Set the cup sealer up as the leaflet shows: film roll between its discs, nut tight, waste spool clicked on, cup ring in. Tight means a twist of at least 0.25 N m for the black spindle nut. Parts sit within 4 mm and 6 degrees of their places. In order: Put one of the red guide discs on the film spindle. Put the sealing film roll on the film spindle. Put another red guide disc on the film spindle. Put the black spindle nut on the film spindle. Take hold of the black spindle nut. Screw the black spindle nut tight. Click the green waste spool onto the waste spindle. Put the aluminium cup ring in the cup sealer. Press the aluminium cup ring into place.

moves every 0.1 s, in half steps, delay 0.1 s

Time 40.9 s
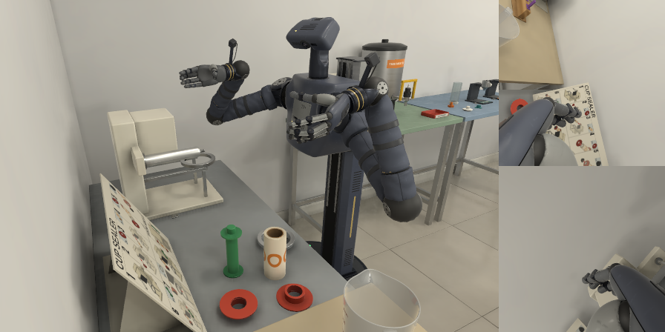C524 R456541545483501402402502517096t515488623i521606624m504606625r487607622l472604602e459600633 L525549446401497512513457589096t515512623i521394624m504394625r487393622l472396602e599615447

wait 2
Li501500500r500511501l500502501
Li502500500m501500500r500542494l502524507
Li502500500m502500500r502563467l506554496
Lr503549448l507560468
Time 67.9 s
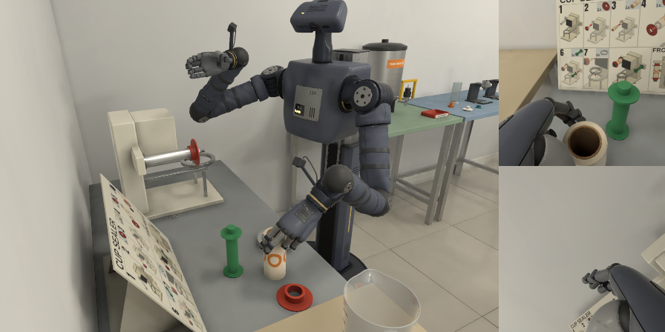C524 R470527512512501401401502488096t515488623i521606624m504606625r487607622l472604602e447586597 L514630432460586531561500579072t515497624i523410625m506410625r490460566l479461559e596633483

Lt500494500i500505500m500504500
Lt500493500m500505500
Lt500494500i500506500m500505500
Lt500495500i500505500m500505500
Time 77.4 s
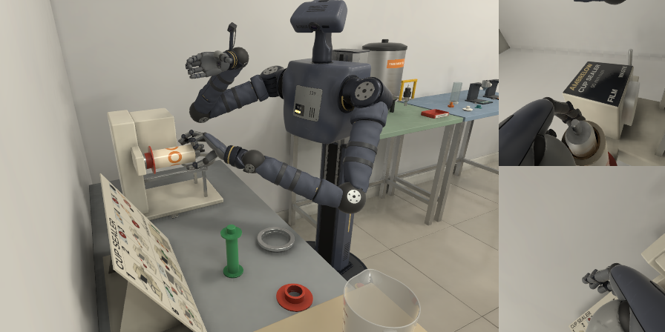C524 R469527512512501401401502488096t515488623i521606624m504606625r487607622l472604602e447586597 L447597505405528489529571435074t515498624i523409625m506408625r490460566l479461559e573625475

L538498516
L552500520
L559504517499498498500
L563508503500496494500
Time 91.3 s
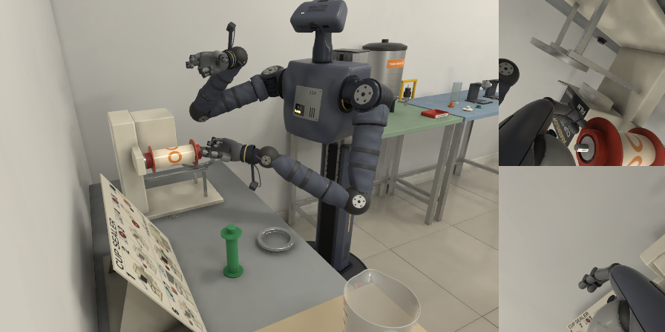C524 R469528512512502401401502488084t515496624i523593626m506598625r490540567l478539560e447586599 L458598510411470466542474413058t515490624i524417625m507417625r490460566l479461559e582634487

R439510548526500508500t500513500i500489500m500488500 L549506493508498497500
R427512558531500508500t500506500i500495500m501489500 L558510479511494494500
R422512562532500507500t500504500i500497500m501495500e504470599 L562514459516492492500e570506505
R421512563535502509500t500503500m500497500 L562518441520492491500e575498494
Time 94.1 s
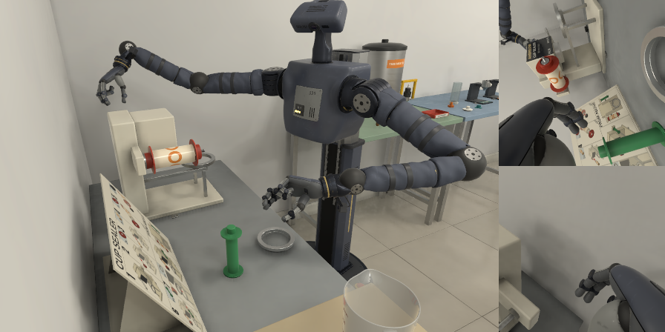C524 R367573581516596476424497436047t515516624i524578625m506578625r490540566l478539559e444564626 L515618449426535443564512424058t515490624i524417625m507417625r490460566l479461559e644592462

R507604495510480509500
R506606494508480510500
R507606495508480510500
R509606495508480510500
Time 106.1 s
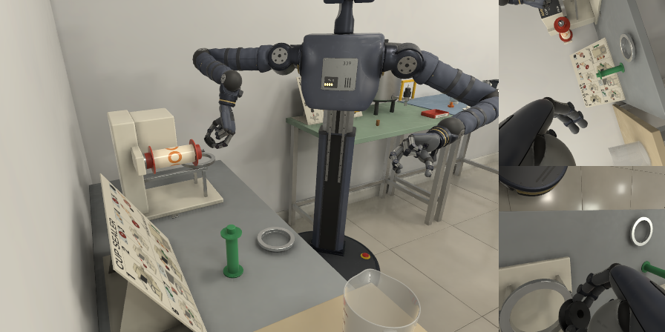C524 R464599543426567502560568457028t515525624i524567625m506568625r490543556l478542551e451538619 L609596462469535412595512471058t515490624i524417625m507417625r490460566l479461559e710571543

R497508463494476524500
R503506461494478525500
R508504459498480529500
R512502457498482529500
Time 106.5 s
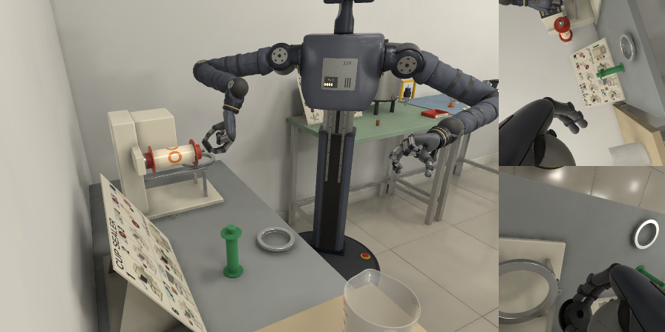C524 R462601534416553485554576464028t516525624i523567625m506568625r490543556l478542551e451551614 L609596462469535412595512471058t515490624i524417625m507417625r490460566l479461559e710571543

R513500459498484530500
R514498461501484532500
R513498466503486531500
R511498471503486531500
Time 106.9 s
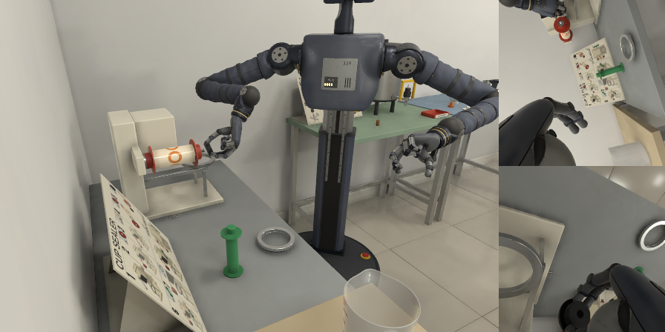C524 R465600523409530472538587470028t516525624i523567625m506568625r490543556l478542551e454566605 L609596462469535412595512471058t515490624i524417625m507417625r490460566l479461559e710571543

R506496476503486531500
R503496480502488529500
R501496485503490525500
R500498489502490518500
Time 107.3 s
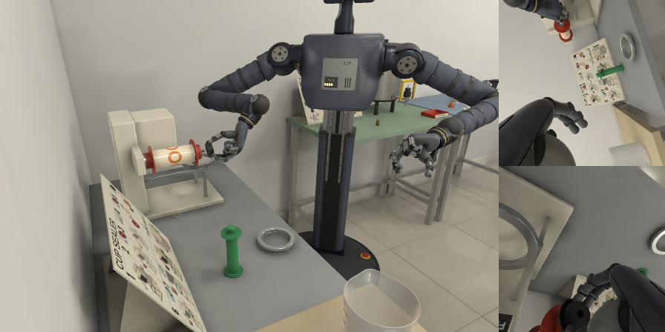C524 R466598517408510463520595475028t516525624i523567625m506568625r490543556l478542551e457573598 L609596462469535412595512471058t515490624i524417625m507417625r490460566l479461559e710571543

R500500494500494513500
R501500496501496508500t501520495m501491497
hold
hold
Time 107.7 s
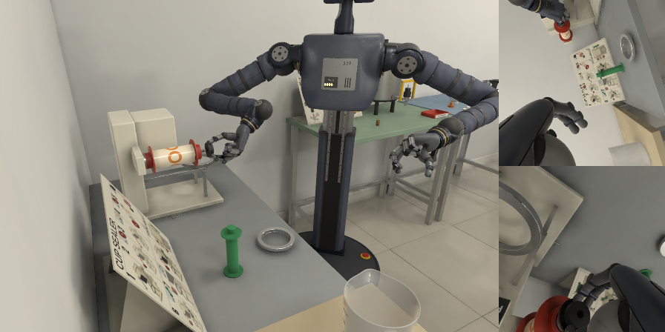C524 R466598515409501459511597477028t516525624i523567625m506568625r490543556l478542551e458574596 L609596462469535412595512471058t515490624i524417625m507417625r490460566l479461559e710571543

hold
R497500499
R495500498499502498500
R494500494
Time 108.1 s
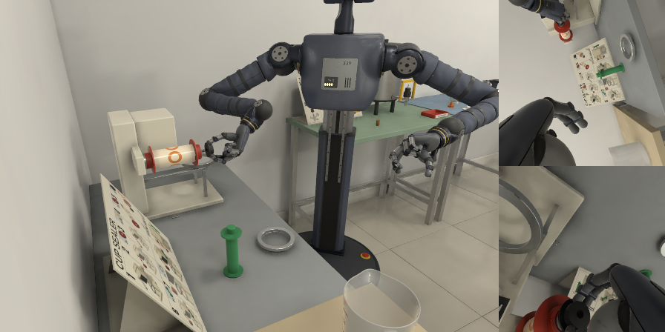C524 R466598515409500458511597477028t516524625i523567625m507568625r490543556l478542551e458574596 L609596462469535412595512471058t515490624i524417625m507417625r490460566l479461559e710571543

R491500493501502497500
R489498493
R490498495
hold
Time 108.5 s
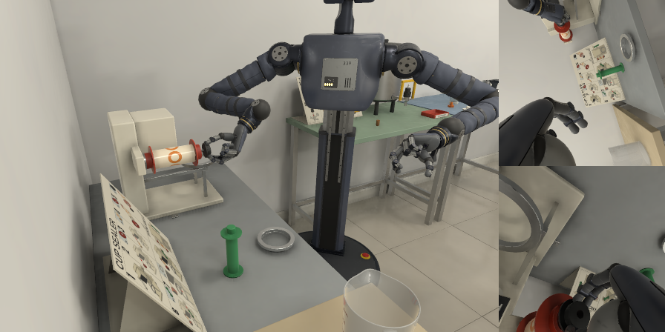C524 R464598514409502459512597477028t516524625i523567625m507568625r490543556l478542551e458574596 L609596462469535412595512471058t515490624i524417625m507417625r490460566l479461559e710571543

R497500499
hold
hold
hold
R498500501
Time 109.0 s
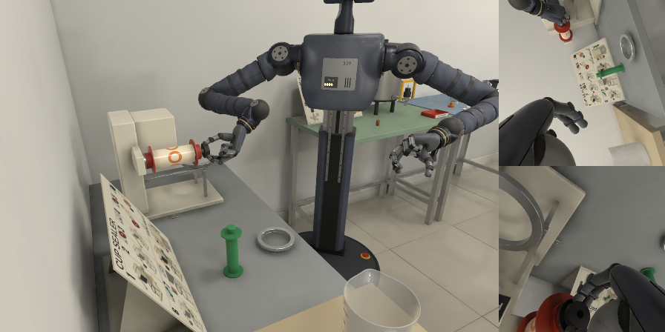C524 R463598513409502459512597477028t516524625i523567625m507568625r490543556l478542551e457573596 L609596462469535412595512471058t515490624i524417625m507417625r490460566l479461559e710571543

R496500499
R493500498
R492500496
R492500496
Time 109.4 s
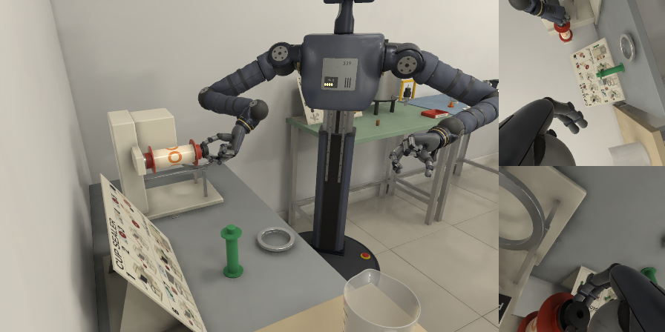C524 R462598513409502459512597477028t516524625i523567625m507568625r490543556l478542551e457573596 L609596462469535412595512471058t515490624i524417625m507417625r490460566l479461559e710571543

R495500498497500499500
R497500499487500494500
R497500499472500487500
R497500497447500477500
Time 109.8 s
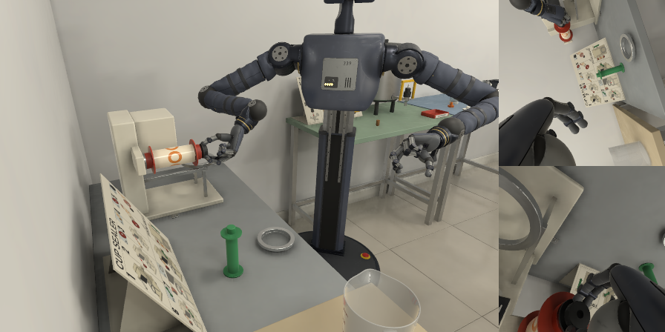C524 R462598513409502459515594471028t515524625i523567625m507568625r490543556l478542551e457572598 L609596462469535412595512471058t515490624i524417625m507417625r490460566l479461559e710571543

R497500497426500465500
R497498499415500460500
R497498497410500458500
R497498497408500459500
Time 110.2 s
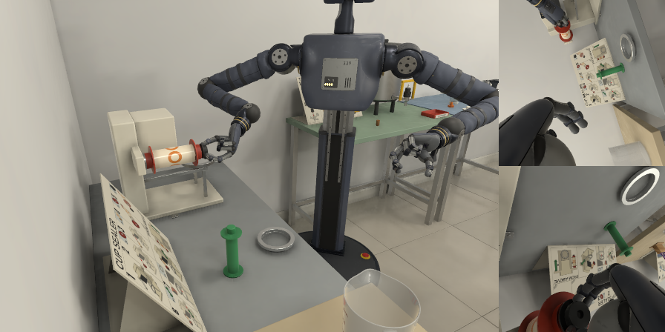C524 R462598513409502459532566432028t514524625i523566625m507568625r490543556l478542551e455566611 L609596462469535412595512471058t515490624i524417625m507417625r490460566l479461559e710571543

R497498497408498459500
R497498497407498459500e520534527
R497498497406500457500
R497500497403500456500
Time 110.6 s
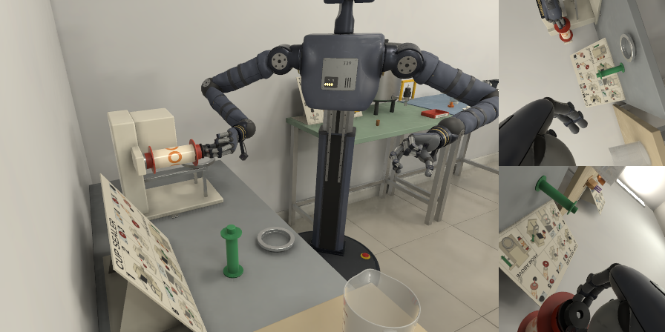C524 R462598512410502457543497410028t515524625i524566625m507568625r490543556l478542551e458567620 L609596462469535412595512471058t515490624i524417625m507417625r490460566l479461559e710571543

R497498499403500456500e553592494
R496498499403500456500t504521494i499490497
R497500499403500456500
R497500499404502458500
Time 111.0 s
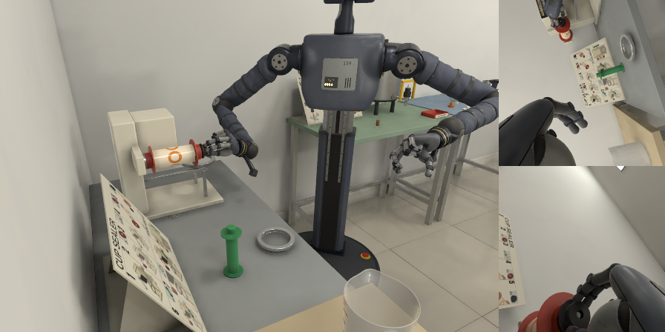C524 R462598512410501455526420446028t515524625i524566625m507568625r490543556l478542551e469586619 L609596462469535412595512471058t515490624i524417625m507417625r490460566l479461559e710571543

R497498499405502456500e568576441
R497498499405500456500
R497500499403500456500
R497498499403502456500e586558433
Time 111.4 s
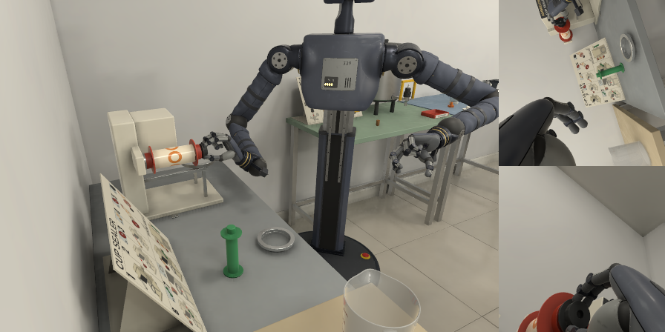C524 R462598512411499455495401513028t515524625i524566625m507568625r490543556l478542551e483603608 L609596462469535412595512471058t515490624i524417625m507417625r490460566l479461559e710571543

R497498497405502456500e605556438
R497498499405500456500e610546441
R497500499405500456500e600530442
R496500499408502457500
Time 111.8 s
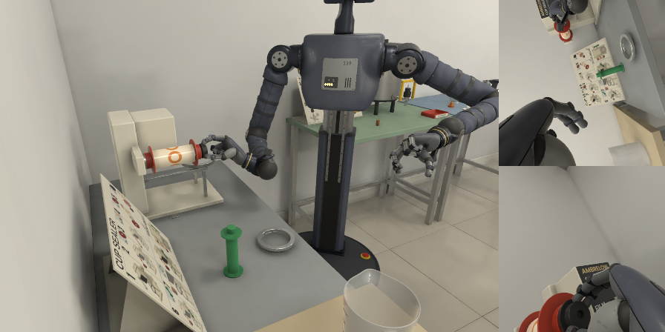C524 R462597512410498457467440573028t514524624i524566625m507568625r490543556l478542551e504614595 L609596462469535412595512471058t515490624i524417625m507417625r490460566l479461559e710571543

R497500499415502459500t505518495i498492498m499492497e545504454
R497500499433500469500t502507499i499497499m500497499
R497500499456500480500t500499500i500501500m500501500
R497500499477500489500t499498500i500501500m500502500
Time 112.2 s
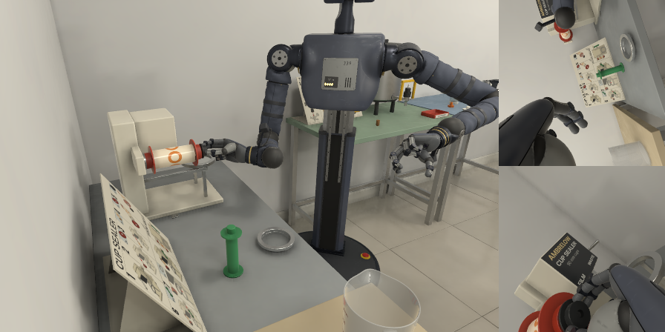C524 R462597512409497459459498591029t515524625i524567625m507569625r490543556l478542551e516616586 L609596462469535412595512471058t515490624i524417625m507417625r490460566l479461559e710571543

R497500499t500497500i500503500m500503500
Rt500496500i500504500m500504500
Rt501493500i500510500m500508500r500498504l500499501
Rt501495500i500511500m500509501l501498505
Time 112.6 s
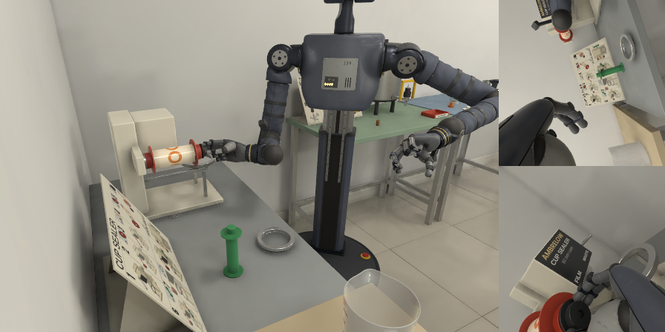C524 R462597512409497459459505591035t514521625i524569625m507572624r490543556l478542551e518616585 L609596462469535412595512471058t515490624i524417625m507417625r490460566l479461559e710570543

R498500501i499506500m500507501r500498507l500499504
Ri499500500m500500501l500499502
R501500502510500503500m500498500r500500503l500500502
R500500500523500511500i500499500r500500502
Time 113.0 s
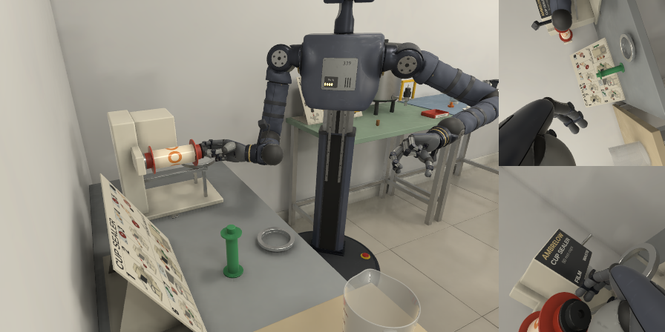C524 R461597512409498459459504591048t515516625i523578625m507579626r490540563l478540555e518616585 L609596462469535412595512471058t515490624i524417625m507417625r490460566l479461559e710570543

R500500500546500522500r500500502
R500500500570500530500l500500502
R501500502584500538500t500501500r500500501e471500544
R501500502589500540500
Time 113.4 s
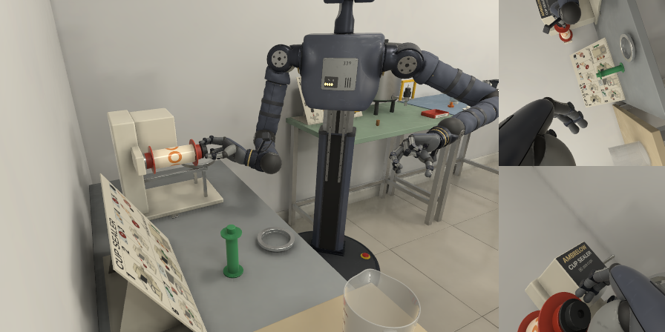C524 R461597512409499458462460583047t515516625i523577625m507578625r490541565l478540558e513616589 L609596462469535412595512471058t515490624i524417625m507417625r490460566l479461559e710570543

R500502500592500541500l501500501e459492562
R500500500592500543500
R500500500592500543500
R501500502592500543500l500499501
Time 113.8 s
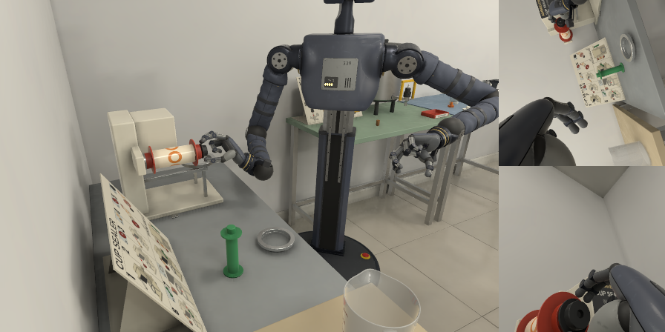C524 R462597512409499458485407534046t515516625i523577625m507578625r490541566l479540559e504614602 L609596462469535412595512471058t515490624i524417625m507417625r490460566l479461559e710571543

R501500502592500541500
R500500500592500541500
R500500500592500543500
R500500500592500543500
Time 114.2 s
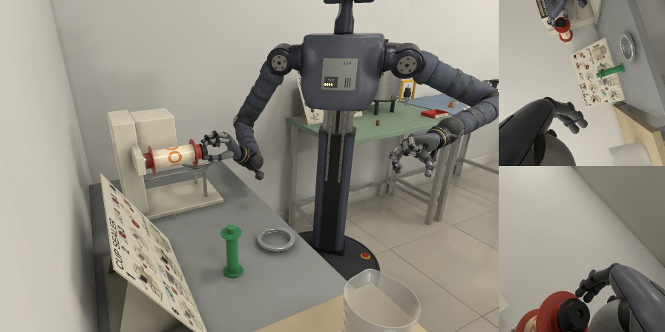C524 R462598512409500458516407465046t515516625i523577625m507578625r490540566l479539560e491606618 L609596462469535412595512471058t515490624i524417625m507417625r490460566l479461559e710571543

R498500501592500543500
R500500500592500543500e444434539
R501498502590500542500
R500498500590498542500e427420497
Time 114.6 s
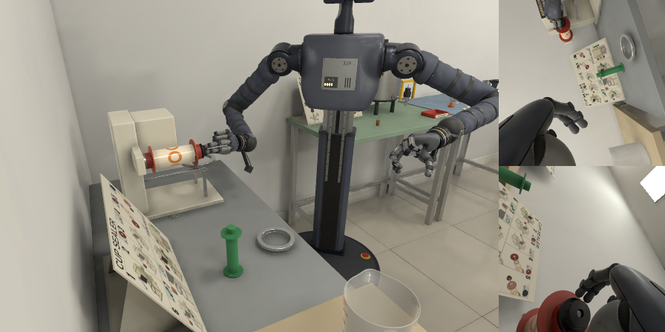C524 R462598512409500458538460417046t515516625i523577625m507578625r490540566l479539560e479592630 L609596462469535412595512471058t515490624i524417625m507417625r490460566l479461559e710571543

R501498497590498542500
R499500498592500541500
R498502501594502543500
R499502503594502543500
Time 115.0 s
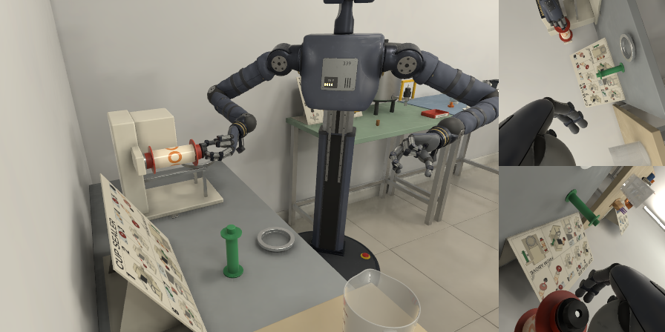C524 R461597512409499458539534414046t515516625i523577625m507578625r490540566l479539560e463576624 L609596462469535412595512471058t515490624i524417625m507417625r490460566l479461559e710571543

R501502502593500541500
R502502499595500540500
R502502499591500539500
R502500499586500539500t500502500i500499500m500498500
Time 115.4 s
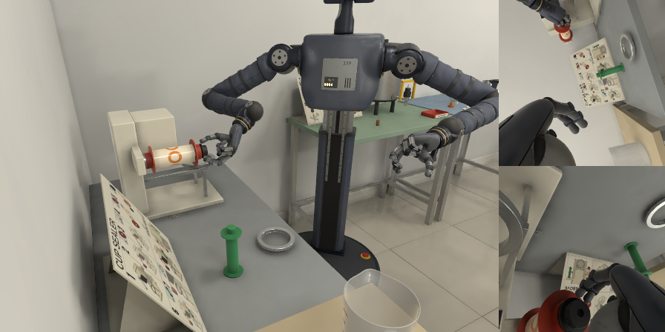C524 R462598513409500458518590460046t515516625i523577625m507578625r490540566l479539560e459576608 L609596462469535412595512471058t515490624i524417625m507417625r490460566l479461559e710571543

R502500499568502531500t500505500i500495500m500495500
R501500497545502520500t500505500m500495500
R500500500523502511500t500505500i500496500m500495500
Rt500504500i500496500m500498500
